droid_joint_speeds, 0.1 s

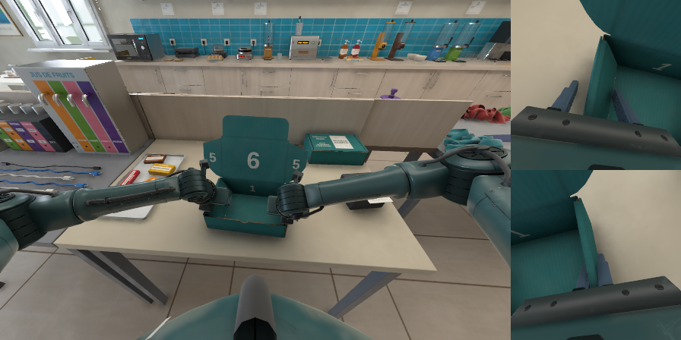R joints 85 29 -111 112 -134 75 -77, 469 -97 23, 49 -7 -87, -14 -99 0, 9. L joints 68 41 -87 110 42 -72 67, 505 127 34, 50 -7 -86, -14 -99 0, 63. Torso joints 364. Base. Head 0 40. Camera 114 0 501, 77 0 -64, 0 -100 0

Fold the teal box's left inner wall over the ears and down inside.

[0.00, 0.00, 0.00, 0.00, 0.00, 0.00, 0.00, 1.00, -0.01, 0.02, 0.00, 0.02, -0.01, 0.01, 0.00, 0.79, 0.000, 0.000, 0.000, 0.00, 0.00, 0.00]
